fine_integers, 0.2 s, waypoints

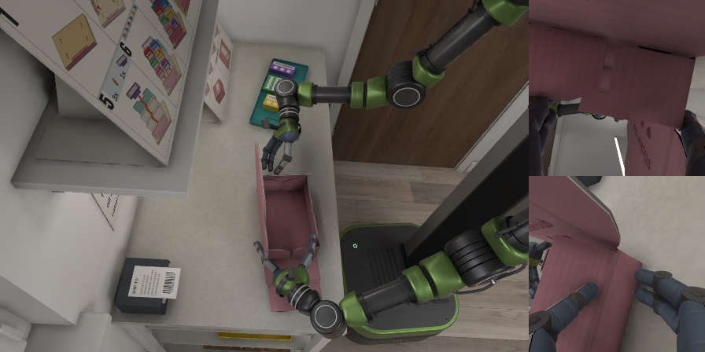R 571 -138 882, 37 70 -62, 37 -72 -59, 39, tips 0 -29 145, 12 27 147, -12 28 147. L 558 100 872, -2 -97 -24, 99 1 -11, 126, tips 0 76 145, 12 -72 147, -12 -74 146. Base. Camera 711 508 1823, -10 -55 -83, -99 8 7
57120,-13772,88216,-23001,-2722,-6378,3911,0,-2862,14514,1151,2747,14682,-1152,2770,14667,55807,10034,87165,13328,14745,-11707,12610,0,7570,14523,1152,-7193,14722,-1151,-7411,14641,0,0,0

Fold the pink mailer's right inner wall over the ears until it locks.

56989,-11067,87853,-23515,-2635,-6718,4006,0,-2974,14617,1151,2781,14689,-1151,2766,14695,55553,9959,86617,13459,14549,-11489,12610,0,7292,14612,1151,-7023,14722,-1151,-7401,14649,-8,2,1
